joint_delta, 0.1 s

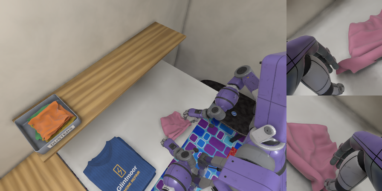R joints 89 57 -118 138 -4 -68 100, 350 -122 832, 10 8 -99, 97 20 11, 30, tips 15 24 124, 21 69 125, 4 70 125, -13 69 122. L joints 76 59 -103 138 -4 -68 90, 351 120 831, 11 -7 -99, -97 21 -12, 31, tips 15 -24 124, 21 -69 126, 4 -70 125, -12 -70 121. Torso joints 451. Base. Camera 304 435 1826, 36 -42 -83, -76 -65 0

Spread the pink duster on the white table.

R555535508518598527453501t500500500i500500500m500501500 L568531496517605520465500t500500500i500500500m500499500r500500500 B500500500
